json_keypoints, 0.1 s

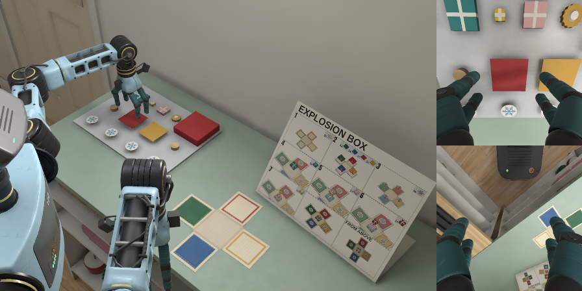R 333 -102 294, 0 0 -100, 0 100 0, 112, tips 19 -66 131, 19 66 131, -19 66 131, -19 -66 131. L 284 661 73, 0 -1 -100, 64 -77 1, 84, tips 19 50 131, 19 -50 131, -19 -50 131, -19 50 131. Base. Camera 366 -683 1121, 11 72 -68, 99 -15 0
{"right": {"points": [333.2, -101.5, 414.3, 332.9, -167.5, 294.4, 332.9, -35.8, 294.2], "thumb": [18.6, -65.8, 131.2], "index": [18.6, 65.7, 131.2], "middle": [-18.6, 65.7, 131.2], "ring": [-18.6, -65.7, 131.2]}, "left": {"points": [283.7, 662.2, 193.0, 317.1, 621.4, 73.3, 250.5, 701.1, 72.7], "thumb": [18.6, 50.4, 131.0], "index": [18.6, -49.6, 131.2], "middle": [-18.6, -50.0, 131.2], "ring": [-18.6, 49.7, 131.0]}, "base": [0.0, 0.0, 0.000]}

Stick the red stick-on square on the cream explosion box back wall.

{"right": {"points": [333.2, -101.4, 414.3, 332.8, -167.3, 294.4, 332.9, -35.6, 294.3]}, "left": {"points": [283.6, 661.7, 186.4, 317.2, 621.7, 66.5, 250.1, 701.4, 66.4], "thumb": [18.6, 50.1, 131.7], "index": [18.6, -50.0, 131.2], "middle": [-18.6, -50.3, 131.2], "ring": [-18.6, 49.8, 131.4]}}
